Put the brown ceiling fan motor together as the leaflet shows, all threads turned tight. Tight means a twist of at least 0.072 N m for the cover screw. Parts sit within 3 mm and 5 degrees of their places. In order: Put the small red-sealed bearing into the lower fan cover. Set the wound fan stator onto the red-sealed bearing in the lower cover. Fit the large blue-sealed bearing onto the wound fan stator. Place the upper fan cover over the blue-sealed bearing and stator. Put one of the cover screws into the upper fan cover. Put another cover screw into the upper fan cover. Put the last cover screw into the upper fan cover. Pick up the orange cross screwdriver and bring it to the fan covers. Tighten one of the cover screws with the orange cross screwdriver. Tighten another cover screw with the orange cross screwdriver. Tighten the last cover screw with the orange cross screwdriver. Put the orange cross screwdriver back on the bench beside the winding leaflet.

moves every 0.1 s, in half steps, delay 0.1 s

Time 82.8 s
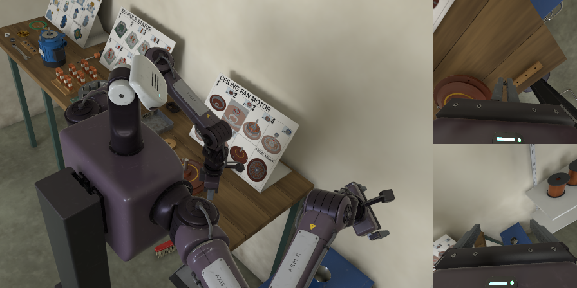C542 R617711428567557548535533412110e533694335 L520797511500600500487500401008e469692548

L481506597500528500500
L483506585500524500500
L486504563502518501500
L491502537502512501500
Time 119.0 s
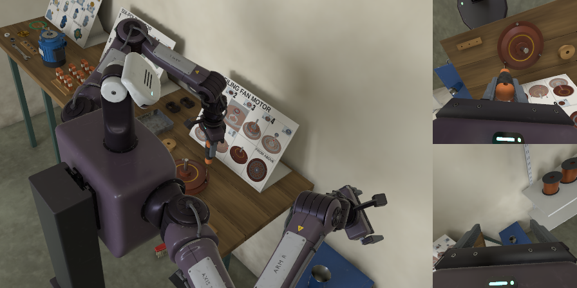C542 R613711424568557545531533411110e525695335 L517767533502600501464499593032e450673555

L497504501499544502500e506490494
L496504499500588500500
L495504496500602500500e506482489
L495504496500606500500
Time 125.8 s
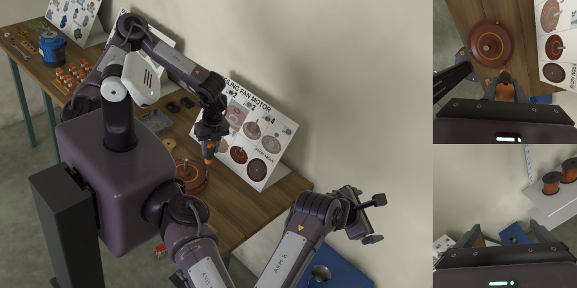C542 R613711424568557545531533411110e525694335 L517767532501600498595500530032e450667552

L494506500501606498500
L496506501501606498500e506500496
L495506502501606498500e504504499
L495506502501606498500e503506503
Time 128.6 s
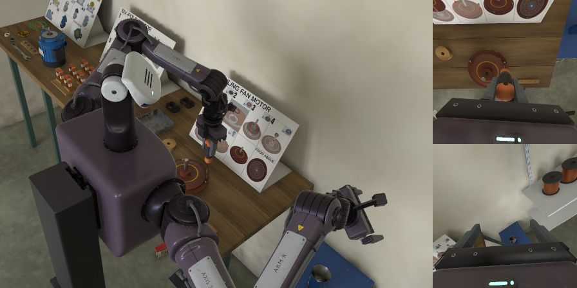C542 R613711424568557545531533411110e525694335 L516766533499600498567499426032e449674555

L498498499500396500500e501508503
L500498500500396500500e503496497
L500498500500396500500
L500498500500396500500e503508503
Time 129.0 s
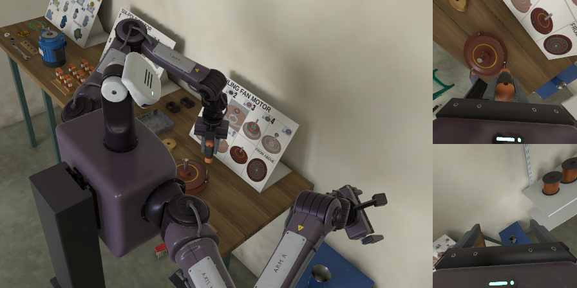C542 R613711424568557545531533411110e525695335 L517766532500600498600500497032e449673556

L499500502500396500500e505498498
L499500502500398500500
L497498501500398500500e504508501
L497498501500396500500e506492494
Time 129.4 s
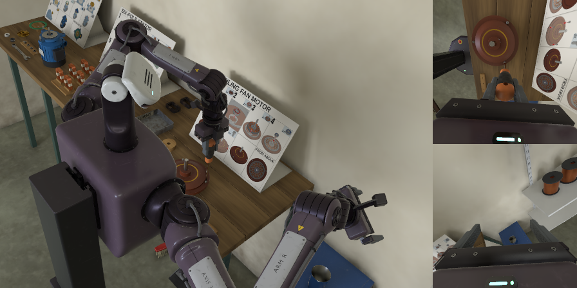C542 R613711424568557545531533411110e525694335 L517766533502600499572500569032e449675556

L499498502500396500500
L497498503500396500500e505500498
L496500505500396500500e506494496
L497498503500402500500
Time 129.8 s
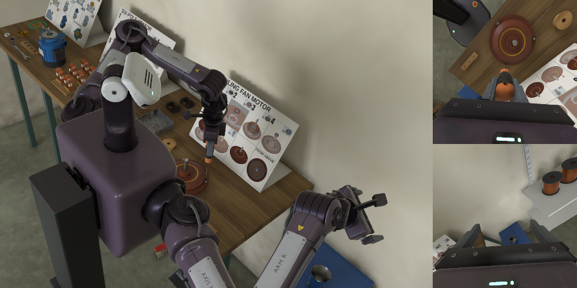C542 R613711424568557545531533411110e525695335 L517766533502600501500499600032e449674556

L497500501500440500500
L497506501500480500500
L498508499
L496510499
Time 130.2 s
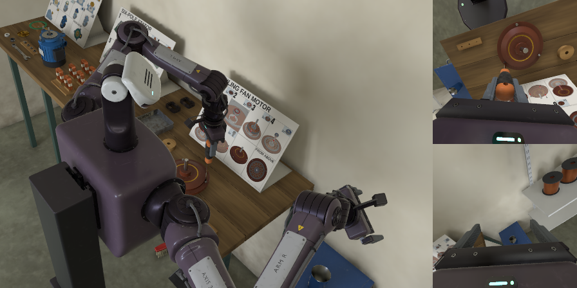C542 R613711424568557545531533411110e525694335 L518767534501600501464499593032e450675556

L496508501
hold
hold
hold
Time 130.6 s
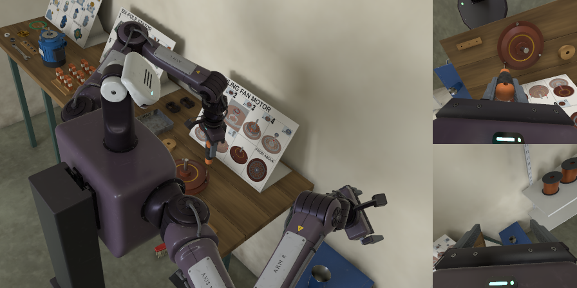C542 R613711424568557545531533411110e525694335 L518768533502600501464499593032e450676556

L496506501500544500500e502490494
L494506498500590500500
L495506496500604500500
L494506498500606500500e505482491
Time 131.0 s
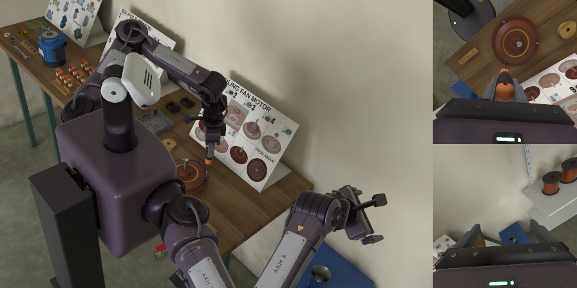C542 R613711424568557545531533411110e525695335 L518768533502600500506500600032e450674555

L494506498500606500500
L494506498500606500500
L494506498500606500500e507480487
L494506500501606498500
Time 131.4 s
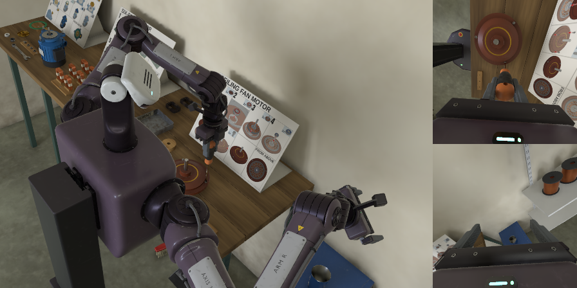C542 R613711424568557545531533411110e525694335 L517768533501600498576500565032e450670554

L492506499501606498500e508478484
L494506500501606498500e508488490
L494506500501606498500e508500496
L495506502501606498500e506506500
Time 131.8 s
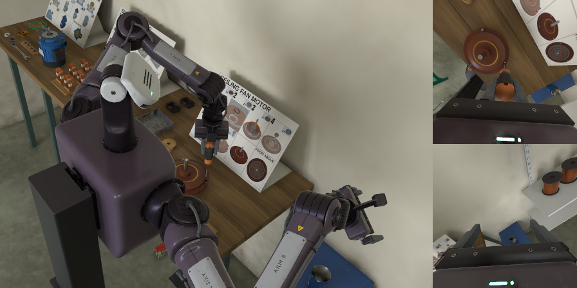C542 R613711424568557545531533411110e525694335 L517768532500600498600500490032e451665551

L495506502501606498500
L495506502501606498500e504506501
L495506502501606498500
L496506505499606497500e504502499
